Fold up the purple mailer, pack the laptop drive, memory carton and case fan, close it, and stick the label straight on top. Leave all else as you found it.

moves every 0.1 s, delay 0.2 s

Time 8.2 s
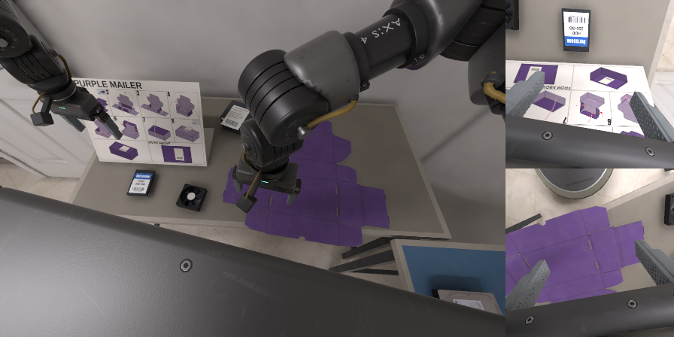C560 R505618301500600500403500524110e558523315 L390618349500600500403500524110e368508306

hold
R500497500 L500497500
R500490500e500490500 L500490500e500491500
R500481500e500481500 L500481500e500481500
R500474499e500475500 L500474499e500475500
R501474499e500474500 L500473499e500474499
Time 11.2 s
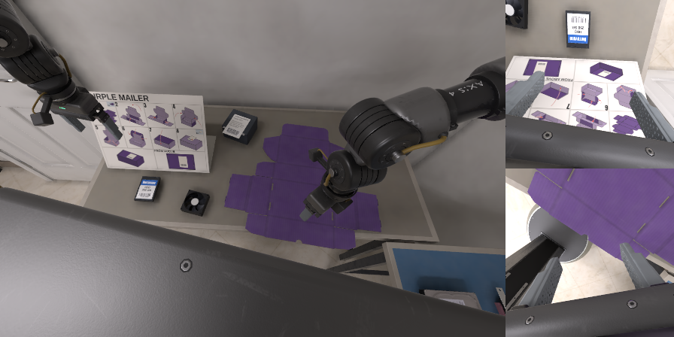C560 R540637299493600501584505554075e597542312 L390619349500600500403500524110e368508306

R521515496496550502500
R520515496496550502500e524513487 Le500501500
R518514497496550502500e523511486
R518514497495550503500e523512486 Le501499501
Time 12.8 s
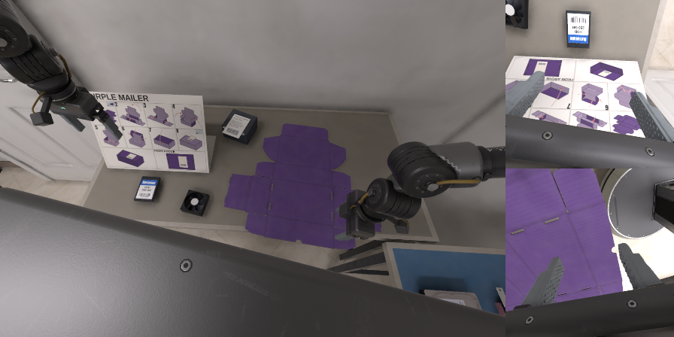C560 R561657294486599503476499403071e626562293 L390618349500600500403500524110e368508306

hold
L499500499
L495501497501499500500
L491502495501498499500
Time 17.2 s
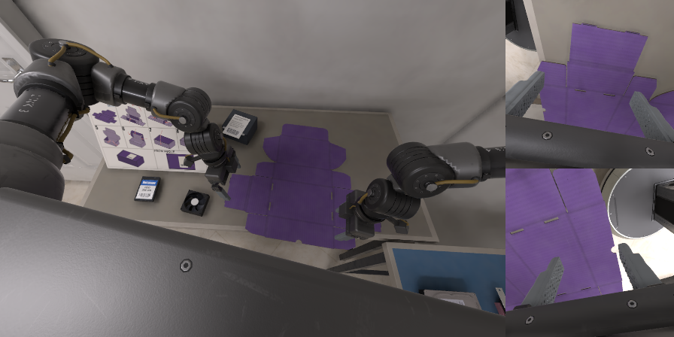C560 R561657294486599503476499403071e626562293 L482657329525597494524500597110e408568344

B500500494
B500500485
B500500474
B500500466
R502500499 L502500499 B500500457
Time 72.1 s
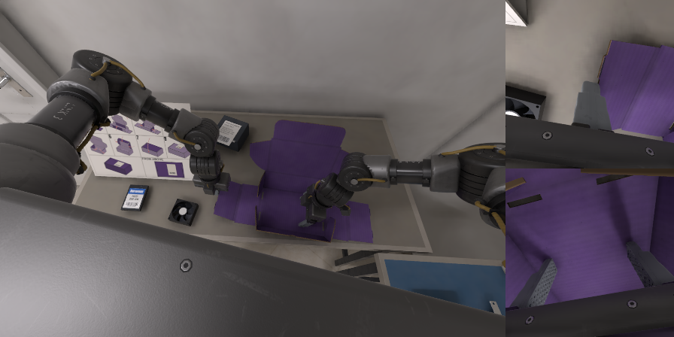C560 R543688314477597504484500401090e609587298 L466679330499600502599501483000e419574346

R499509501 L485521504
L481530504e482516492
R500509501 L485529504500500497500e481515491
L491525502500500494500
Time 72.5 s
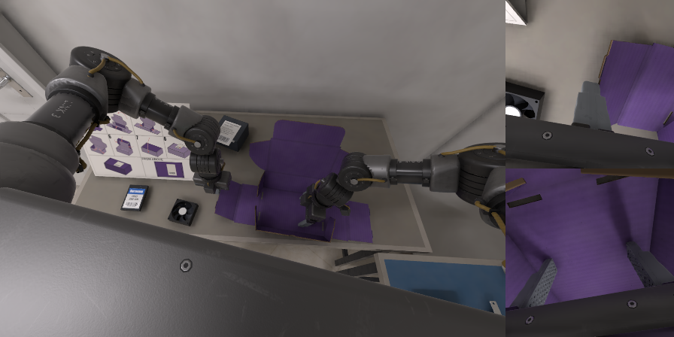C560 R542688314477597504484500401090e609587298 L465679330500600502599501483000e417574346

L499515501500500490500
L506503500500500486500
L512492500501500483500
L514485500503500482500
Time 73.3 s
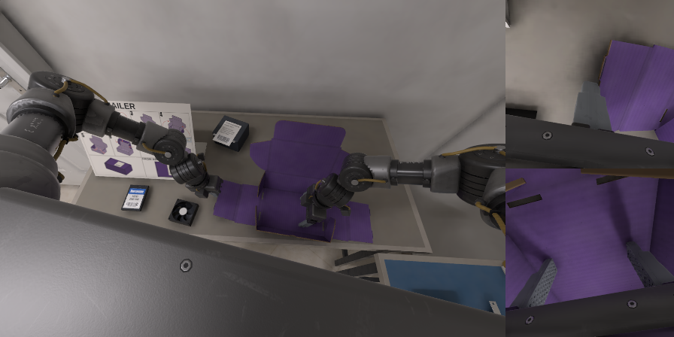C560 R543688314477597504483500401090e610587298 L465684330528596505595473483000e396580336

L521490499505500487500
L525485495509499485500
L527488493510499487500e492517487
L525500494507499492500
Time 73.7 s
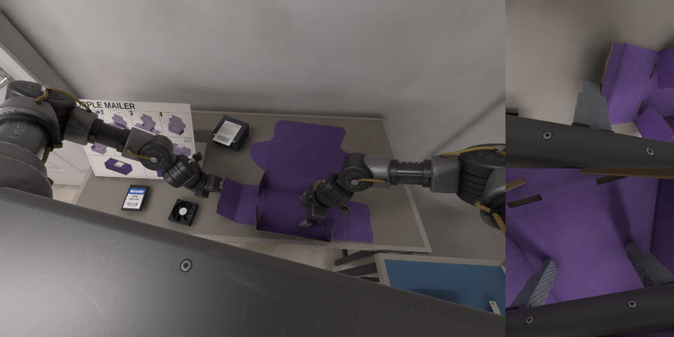C560 R542688314476597504484500401090e609587298 L470680330543589511589459481000e387582331

L523505495505499497500
L521497495506499498500
L520487496508498498514
L519480497509498498500
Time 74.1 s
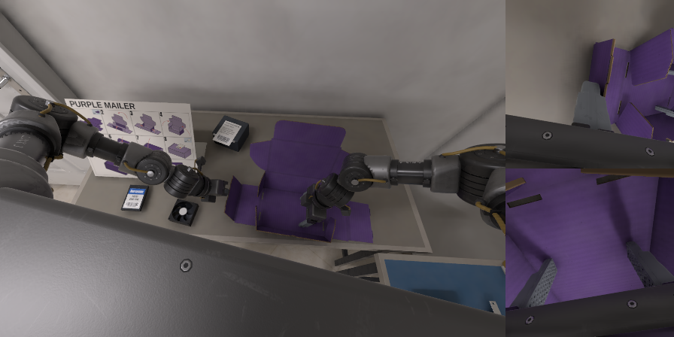C560 R543688314477597504484500401090e610587298 L479677328553582521584451478000e387588328

L521480498507499498534
L523482498503500497500
L526488497500501497524
L529493497499502496500e520505509
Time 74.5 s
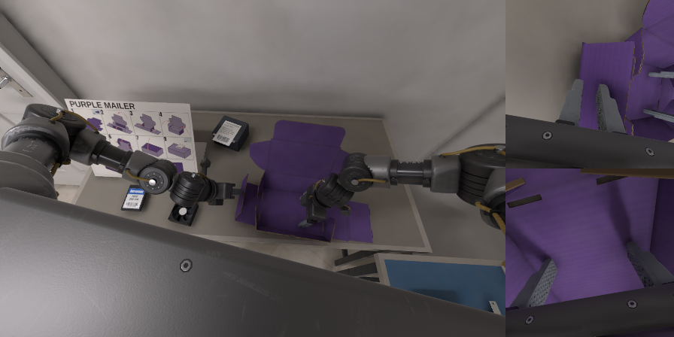C560 R543688314476597504484500401090e610587298 L485671327554578532584452475026e389592327

L525498497499502496500e518506507
L514500499
L505501500
hold
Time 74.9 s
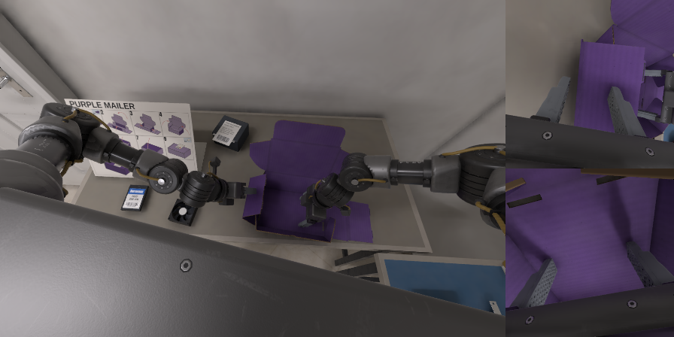C560 R542688314476597504484500401090e610587298 L495667326558575531581448474050e395593330

hold
R503487500 L494501502
R507466500500500500504 L488501503
R511448500500500501500e522462501 L488501503
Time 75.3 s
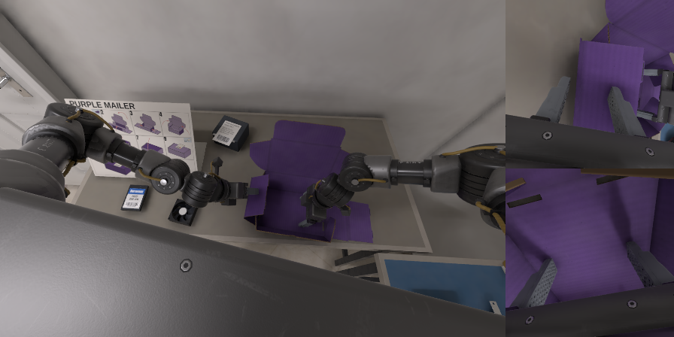C560 R543688314476597504484500401090e610587298 L496667326559575531581447474050e396594330

R516445498500500502511e525457498
R525451496500500502500e533462488
R534463494500500503500e537471478
R545481493e541480469
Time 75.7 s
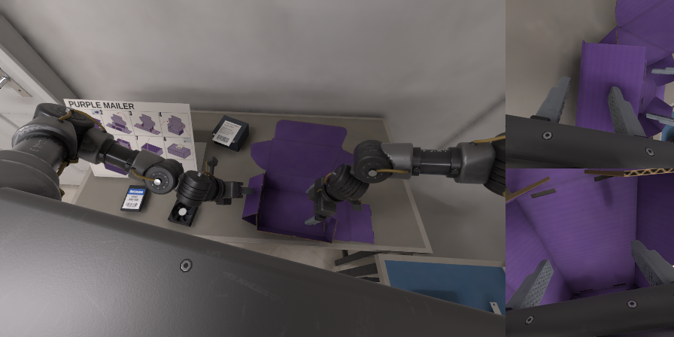C560 R546672313475597504484500401101e617576297 L492667326559575530581447474050e392592328

R549497493
R535504494
R516503498
hold
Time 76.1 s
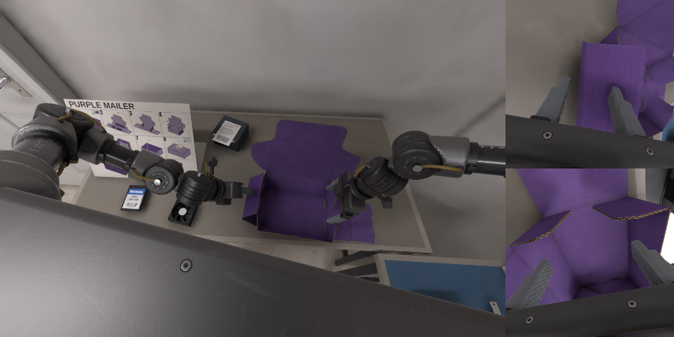C560 R561663311473596504483500401101e630567287 L492667326559575530581447474050e392592328

hold
hold
hold
hold
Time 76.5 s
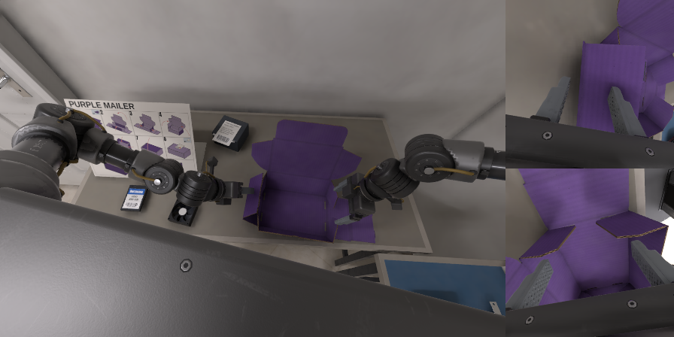C560 R565663311473596504484500401101e633567284 L492667326559575530581447474050e392592328

L501500499
L501500499
hold
hold
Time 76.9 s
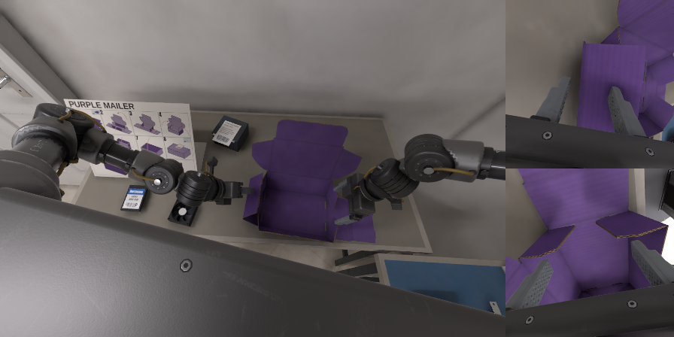C560 R565664311473596504484500401101e633567284 L492667326559575530581447474050e392592328

R500500499
hold
R503503499
R509510500
R511513500
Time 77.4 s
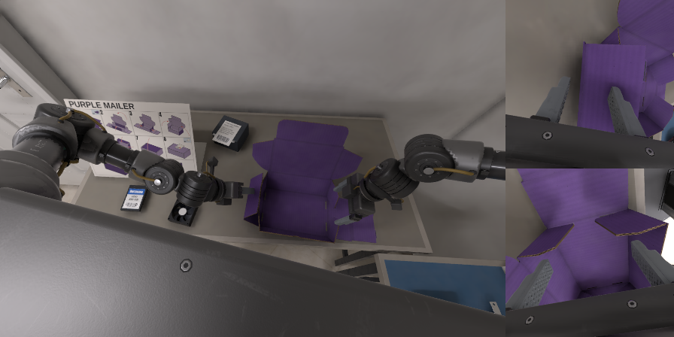C560 R565664310473596504484500401101e633567284 L492667326559575530581447474050e392593328

R507511499
R501507500501499500479
R494507500
R490508500499500500460 L500501500
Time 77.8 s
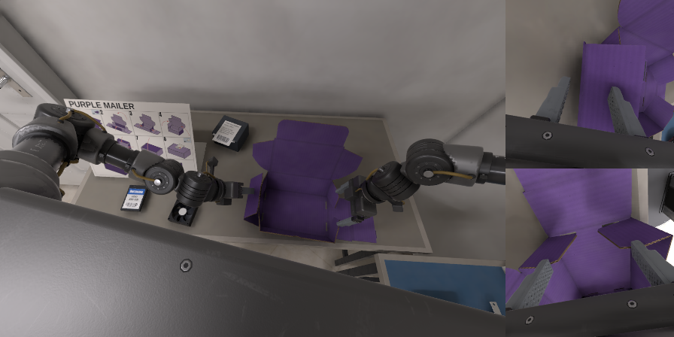C560 R568667310473596504484499401101e634569283 L492667326559575530581447474050e392593328

R488511501499500500460
R487512502499500500460
R487513502499500500463
R488514502499500500462
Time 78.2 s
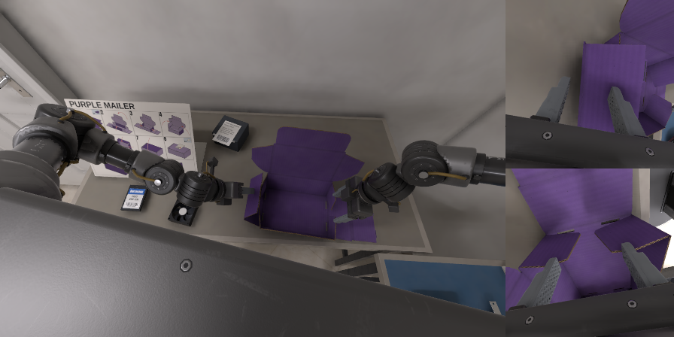C560 R566668311473596505484500401072e633571284 L492667326559575530581447474050e393593328

R488514502
R490513501
R494512499
R498512498
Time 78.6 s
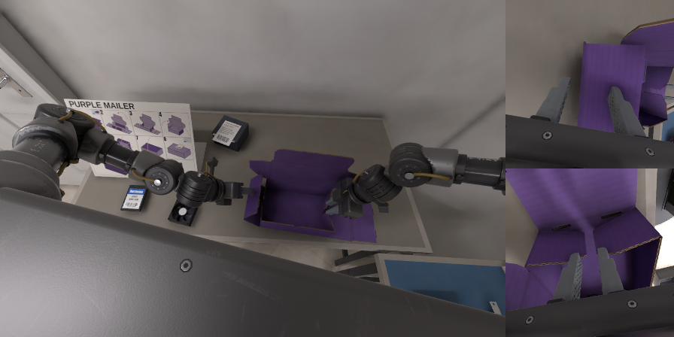C560 R561672312473596504484500401019e629574287 L492667326559575530581447474050e392593328

hold
hold
R501508498 L512505500500500496505
R501506498499500499500 L522508499499501492504
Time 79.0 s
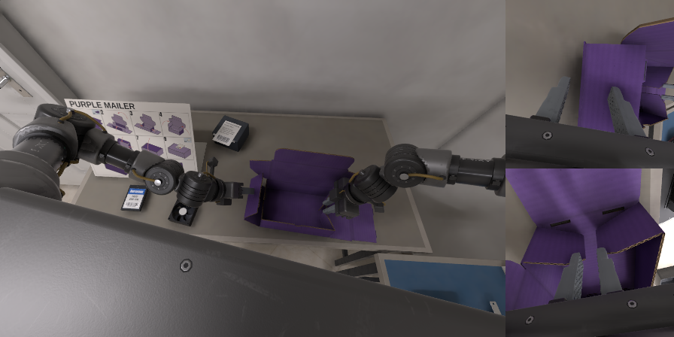C560 R559673313472596505484501401019e628576288 L492667326559575530581447474050e393593328

R501504499 L528507498
R501502499 L527504497
R501502499499500500500 L527502497500499502500
L527503496500498506504e537503515
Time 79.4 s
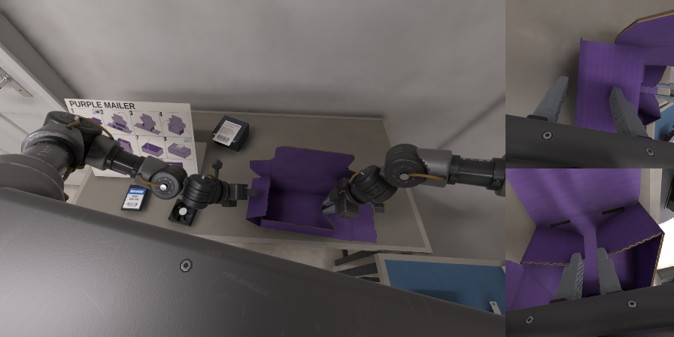C560 R560673313473596505484501401019e628576288 L499669325564571529576441474054e395597327

L525503495501498512500
L522503495501497517508e571485529
L517502497502496519500e580479530
L512502499503496518500e584478523
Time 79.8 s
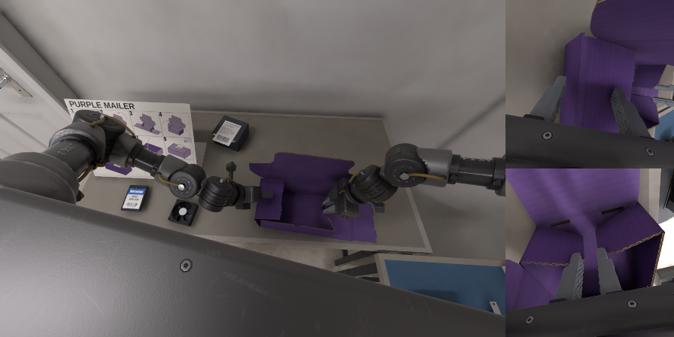C560 R559673312472596505484501401019e628575288 L508670323559575531581446475058e409599332

L508503500503496518500e585484512
L504507500503496519500e589486501
L502512501503495521500e591485493
L500515502503495522500e584483487
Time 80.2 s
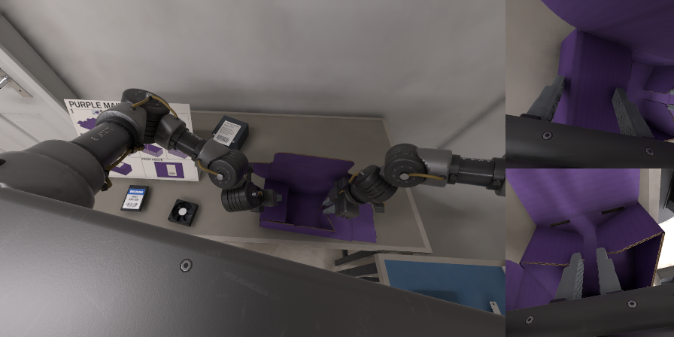C560 R559673312472596505484501401019e628575288 L513671321540585535591466478062e438592340

L499516502503495521494e572486483
L496516501503496516500e551491484
L494517501502497510485e531495488
L494517501e512500494
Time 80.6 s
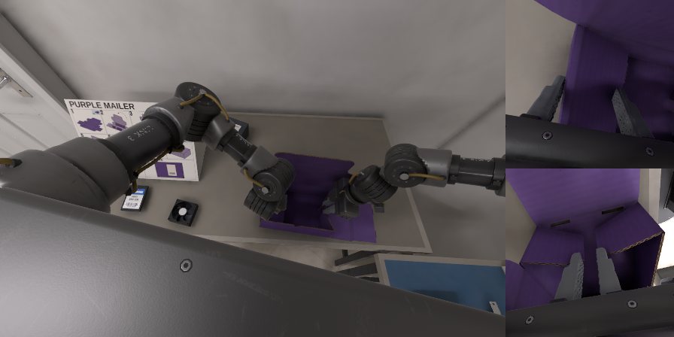C560 R559673312472596505484501401019e628575288 L514675322515590540598491482060e468587337

L495518501500500501490
L494516501499500500492
L495513501499500500485
L493508502
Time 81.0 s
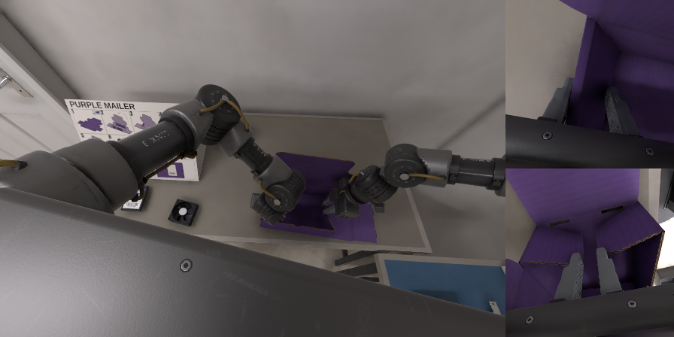C560 R559673312472596505484501401019e628576288 L512681322506590543599500484037e475586334

L492504502500500500471
L492501502
L493501502500500502490
L495501502500500502492
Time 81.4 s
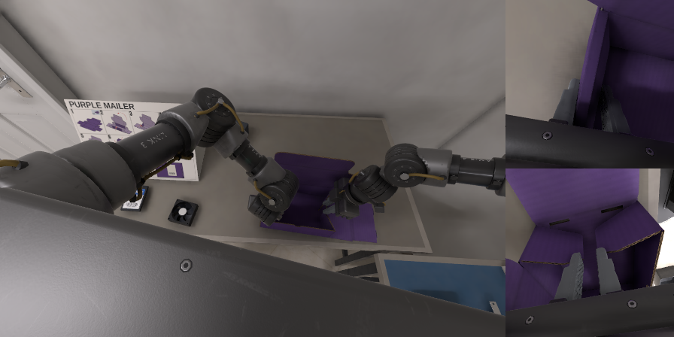C560 R559673312472596505484501401019e628575288 L510684322508590542599499484024e472588334

L496500501500500502495
L497499501500500501490
hold
hold
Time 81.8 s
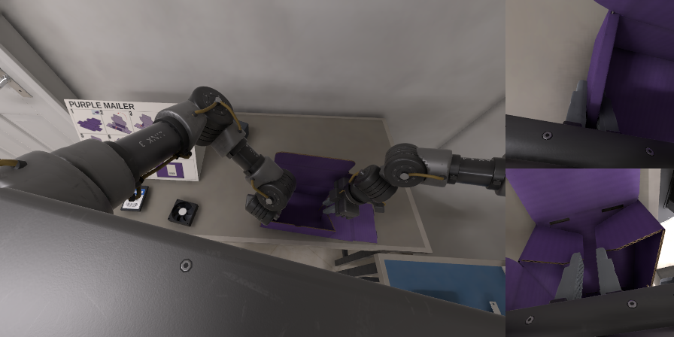C560 R559673312472596505484500401018e628575288 L508684322507591542599500484009e471588334

L498503501500500501507
L498507501
L498511501
L498515501500500502507
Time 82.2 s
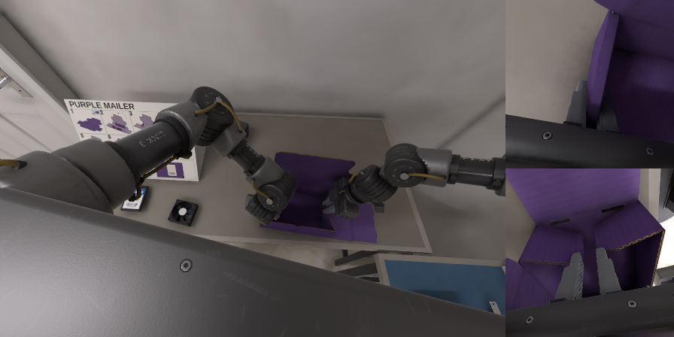C560 R559673312472596505484500401018e628575288 L508684322507591542599500484009e472588334

L498517501
L498518502
L498516503504499501507
hold
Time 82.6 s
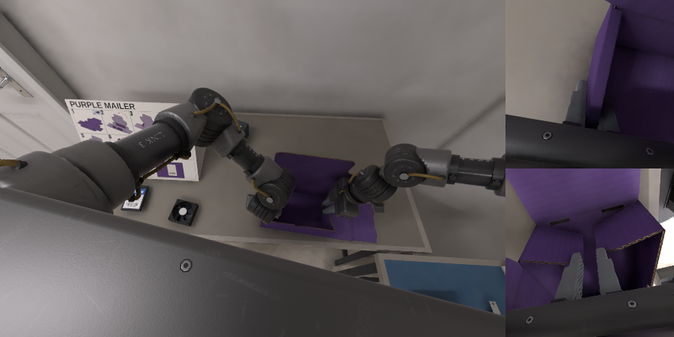C560 R559673313472596505484501401018e628576288 L508686322505592539599501484010e471589335

hold
hold
R503484503502500499500e503486502 L499513504506499500490
R505466508505501497482 L499511504505500500500
R504456522512502495500 L499510503
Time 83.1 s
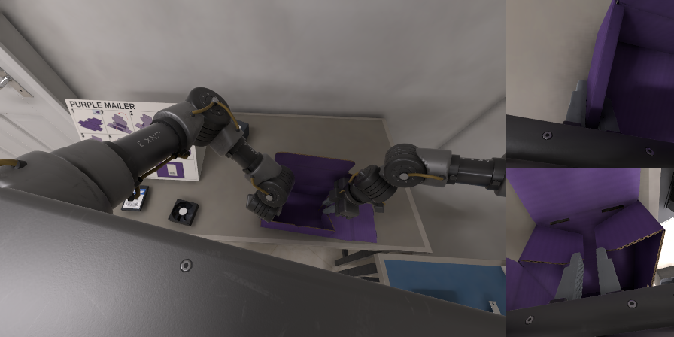C560 R559673313472596505484501401018e628576288 L509686322505593537599501484009e470589336

R502461533517502494500 L499509503504500500500
R503474541516502495500
R505487542511502497500
R507496542508501499500e497496504 L500508503
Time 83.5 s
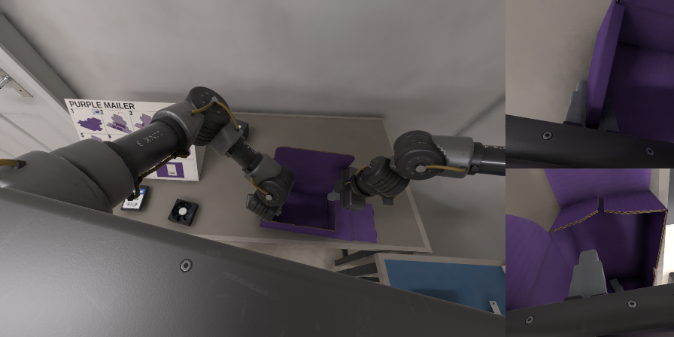C560 R561659319478596519482516403000e630566289 L508686322505593537599501484009e470588336

R507498538506501499510
R512502509500500498500
R516506477494500498517
R521511455490499497500
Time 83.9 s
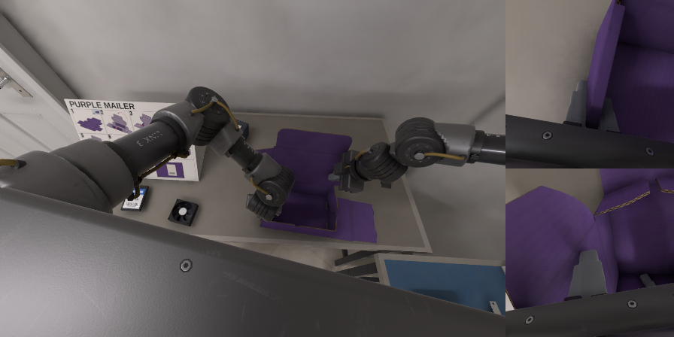C560 R563656334481593531481528406000e628564291 L508686322505593536599501484009e470588335

R522514450488500497518
R523521452484500495500e503500496
R521527460481499493503e494503506
R515536473483499490500
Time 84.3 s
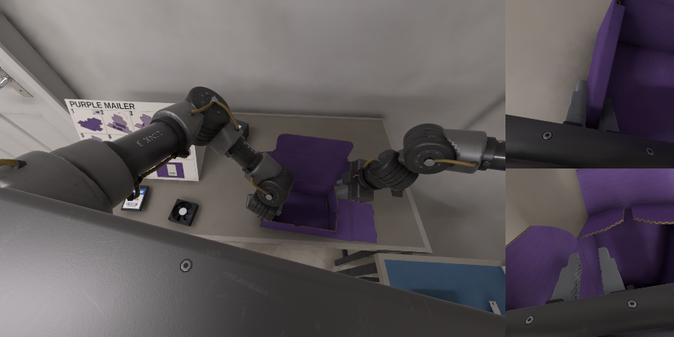C560 R569659322484596522483519403031e632564287 L508686322505593536599501484009e469588336

R505542486489500490500
R488538497494500492500
R474527503498500494516
R466513507
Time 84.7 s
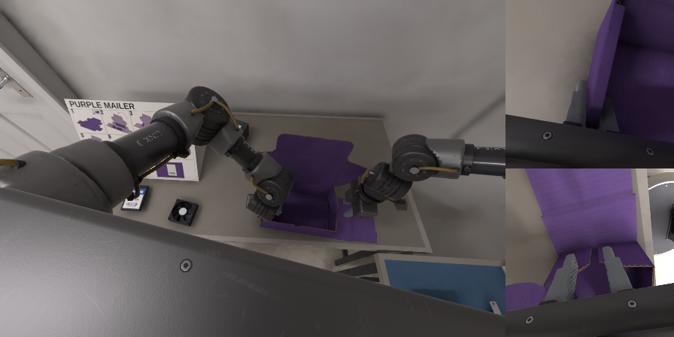C560 R575671310495600502484501401034e627569291 L508686322505593536599501484009e470588335

R465506506500500499537
R469503506500500500500
R473504504500500500540e475505514
R476505504500500500532
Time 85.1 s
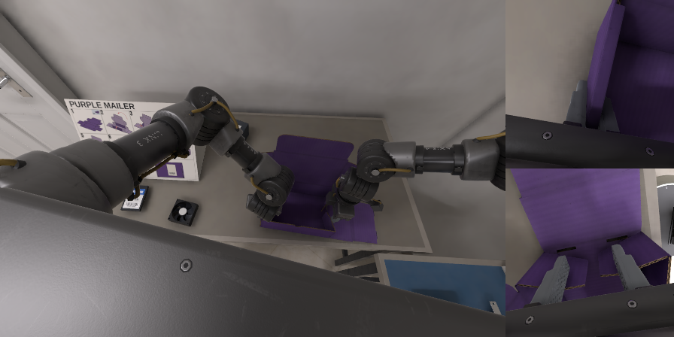C560 R564678311500600500484500401063e615576299 L509686322505593536599501484009e470588335

R478505505
R485506504
hold
hold
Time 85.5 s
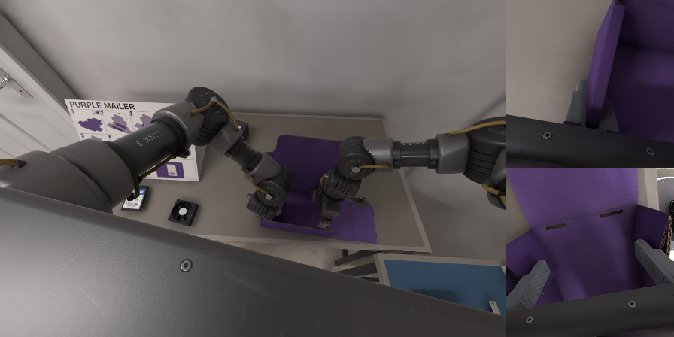C560 R555678312500600498485498401110e606577305 L508686322505593536599501484009e469588336

R500504502503502500470
R507503501
R514502500502501500460
R522501500502501500490
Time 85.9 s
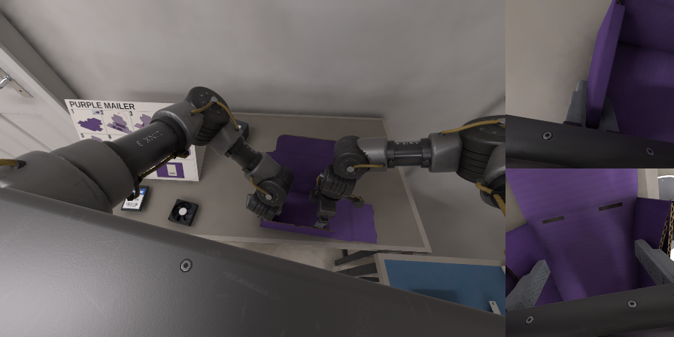C560 R553679313500600498485498401110e604577305 L508686322505593536599501484009e469588336

R527500498501500500490
R532498496501500500490
R535497495501499501460
R540493494501497502490e538486476
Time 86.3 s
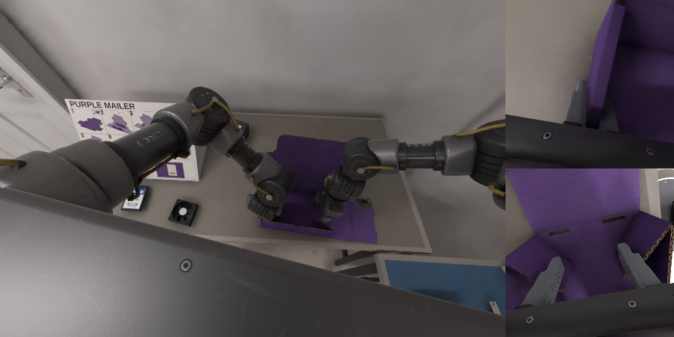C560 R560678312500600499484499401077e610576302 L509686322505593536599501484009e470588335

R543489494502492503460e541481472
R541490494503481502471
R537492495504470501466
R534494496505463499500
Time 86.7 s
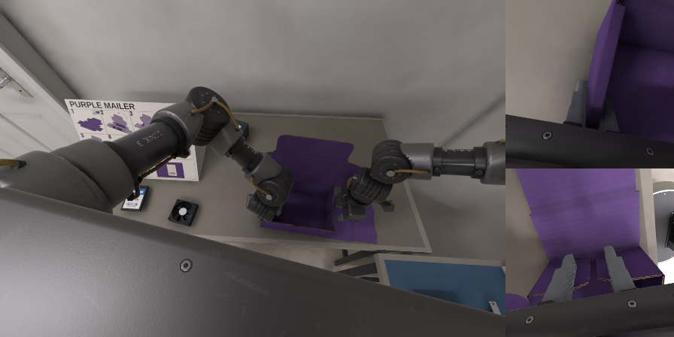C560 R574676309498600501488500401041e624572293 L509686322505593536599501484009e470588335

R533496496505461499478
R532499497504460498500
R531502498502460498500e519497476
R530506499500460497500
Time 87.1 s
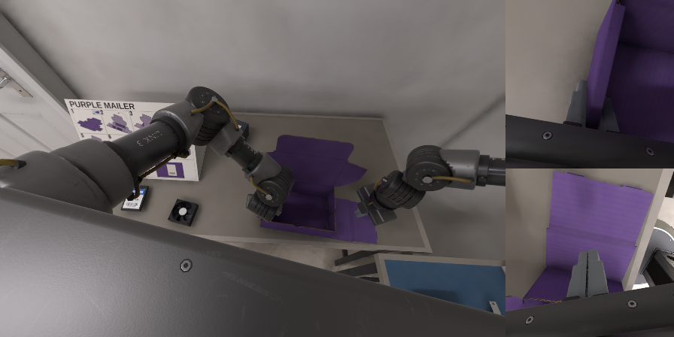C560 R588673307497600505532506406000e635566283 L509686322505593536599501484009e470588335

R530509499499461497500
R529511500498461496500e506501491
R529512500498461496500e505504491
R526514500498464497500e503506493
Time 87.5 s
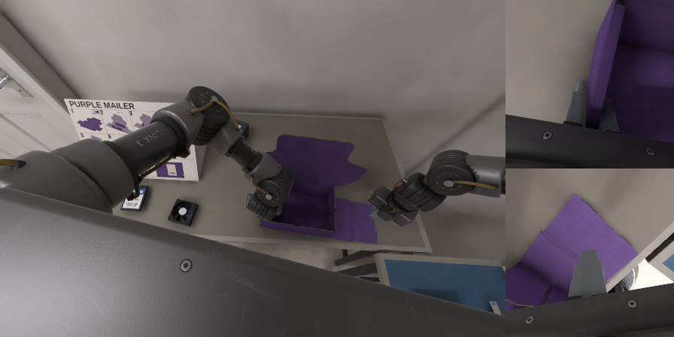C560 R599674306497600505575506435000e640565276 L508686322505593536599501484009e469588336

R522516500499469497500e500506498
R513523501499481498500e497514500
R504527502500491499500e495522499
R499520501e496519498
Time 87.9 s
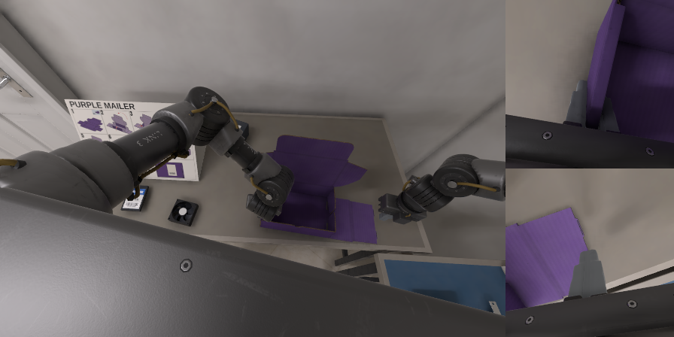C560 R609680306500600502597501476000e641567274 L508686322505593536599501484009e469588335

R499509501
hold
hold
hold
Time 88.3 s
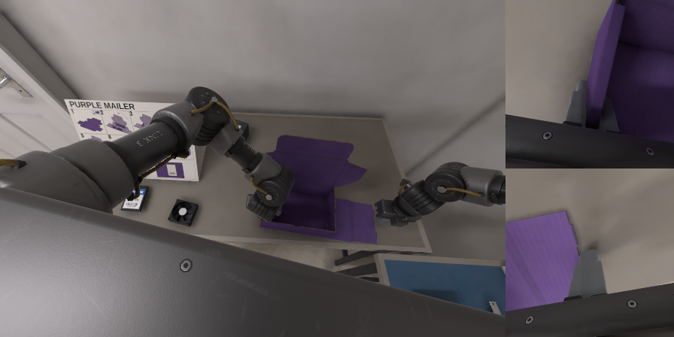C560 R610687306500600502599500484000e640574273 L508686322505593536599501484009e469588335

hold
hold
R500500502
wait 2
R500501501
hold
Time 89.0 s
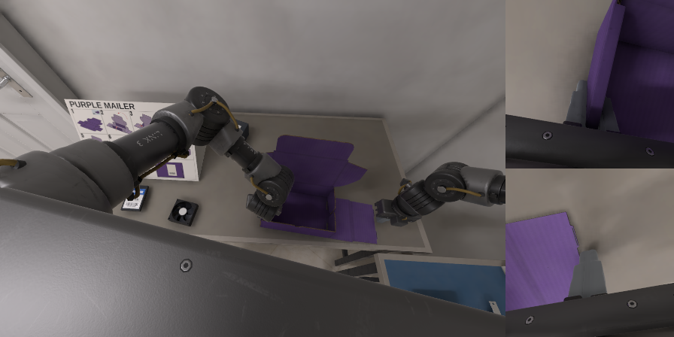C560 R610687306501600502599500484000e640573273 L508686322505593536599501484009e470588335

R500502501
R500506500
R500509498
R499508498
R498504500
R496501502
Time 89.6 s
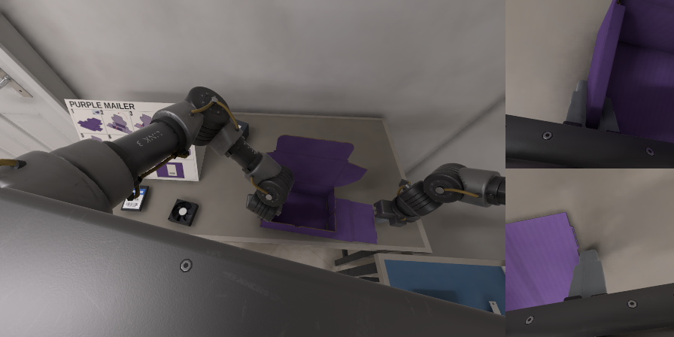C560 R610689306500600502599500484000e640575273 L508686322505593536599501484009e470588335

R495501502
R495501502 L500508503
R495500501
R494497501
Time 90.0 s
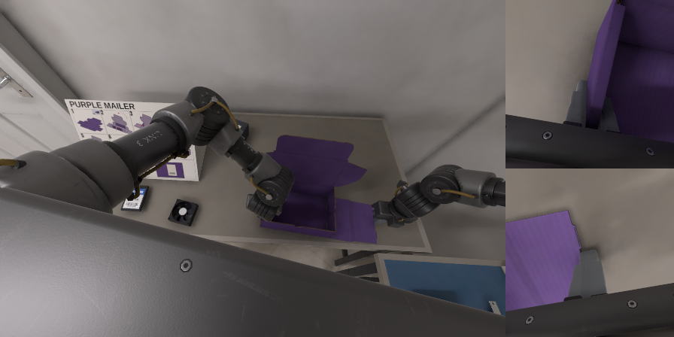C560 R609689306501600502599500484000e639575274 L508686322505593536599501484009e470588335

R494493502
R493487502
R491482503
R488478503
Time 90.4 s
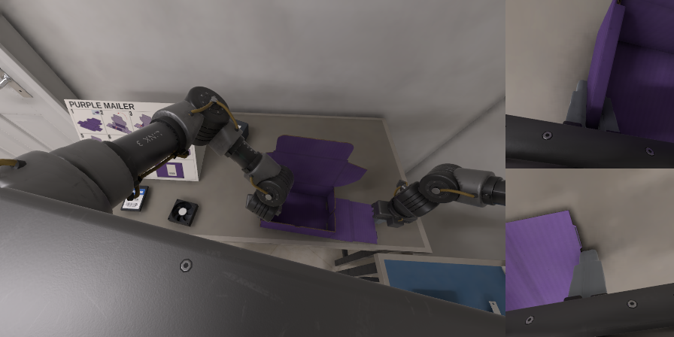C560 R609688306502600502599499484000e639575274 L508686322505593536599501483009e469588335

R486477503
R483477503
R483481503
R494496502
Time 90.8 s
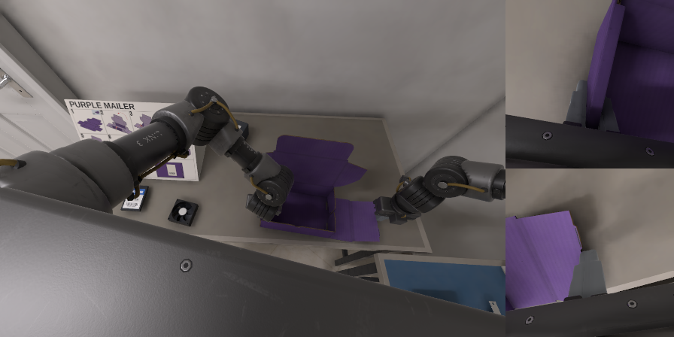C560 R607681306502600502599498484000e640570275 L508686322505593536599501484009e469588336

R509513499
R518527498 L499508503
R518531497500500502500
R512528499501500504500
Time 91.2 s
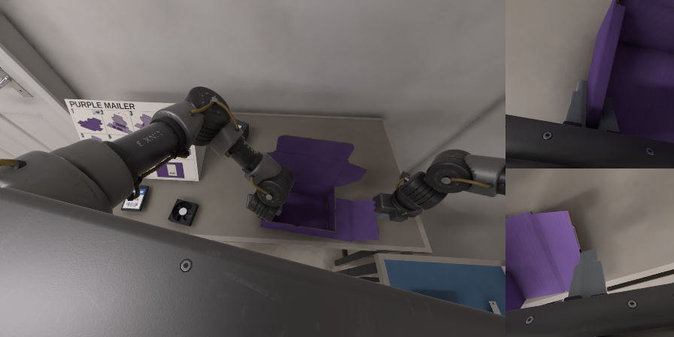C560 R605678307502600502599499484000e641569275 L509686322505593536599501484009e470588335

R505520500503500507500
R497508501504500511500
R491497502505500514500
R487488504508500516500e514493477
